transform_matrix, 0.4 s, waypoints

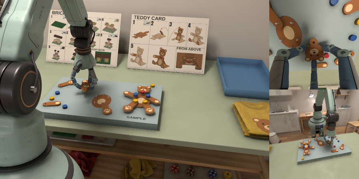R 488 -26 79, -1 0 -100, 59 81 0, 52, tips 0 -33 146, 29 17 147, -30 17 146. Base. Camera -500 -330 657, 86 8 -51, 10 -99 1
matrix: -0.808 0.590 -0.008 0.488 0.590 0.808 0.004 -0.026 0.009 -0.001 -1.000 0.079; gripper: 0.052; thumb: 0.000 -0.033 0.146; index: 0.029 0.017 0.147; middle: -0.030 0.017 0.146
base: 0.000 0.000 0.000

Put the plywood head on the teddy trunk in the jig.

matrix: -0.836 0.548 -0.007 0.519 0.548 0.836 -0.004 -0.097 0.004 -0.007 -1.000 0.079; gripper: 0.037; thumb: 0.000 -0.030 0.146; index: 0.026 0.014 0.146; middle: -0.027 0.016 0.146
base: 0.001 0.000 0.000
